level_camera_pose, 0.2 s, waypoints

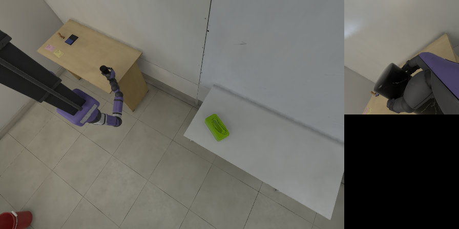R -768 1249 944, -88 0 47, 47 8 88, 59, tips 16 7 123, 23 80 123, 4 81 123, -8 29 64, -17 30 56. Base. Camera 1440, -8 94 34, 100 8 0
R308812486412500547547508588059t500500500i500500500m500500500r500500500l500500500 B500500500

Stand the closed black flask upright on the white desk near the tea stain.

R308813486412501547547509588044t504540489i498476496m501480494r500500499l501500501
